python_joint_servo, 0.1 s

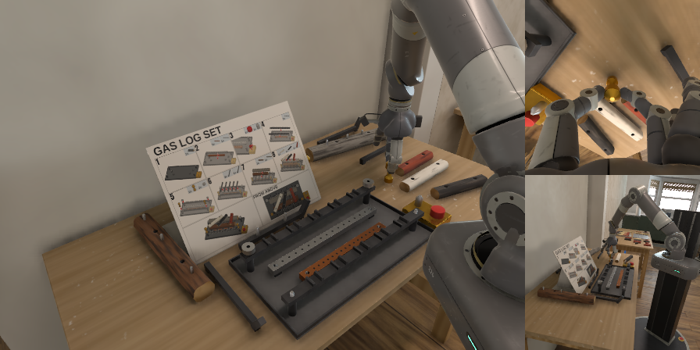R joints 72 44 -29 98 14 53 -26, 27 -571 68, 0 0 -100, -21 -98 0, 24, tips 0 -25 176, 30 117 163, 0 22 178, -30 118 162. Torso joints 755. Base. Camera 425 351 644, -1 -84 -54, -100 5 -6
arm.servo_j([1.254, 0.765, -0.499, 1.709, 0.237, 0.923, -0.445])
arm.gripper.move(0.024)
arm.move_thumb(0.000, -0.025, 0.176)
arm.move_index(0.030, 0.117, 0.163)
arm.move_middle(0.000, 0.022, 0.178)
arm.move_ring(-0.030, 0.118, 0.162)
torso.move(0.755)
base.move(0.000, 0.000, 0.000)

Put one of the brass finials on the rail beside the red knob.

arm.servo_j([1.259, 0.690, -0.483, 1.762, 0.185, 0.926, -0.548])
arm.gripper.move(0.009)
arm.move_thumb(0.000, -0.012, 0.171)
arm.move_index(0.030, 0.109, 0.168)
arm.move_middle(0.000, 0.002, 0.170)
arm.move_ring(-0.030, 0.110, 0.168)
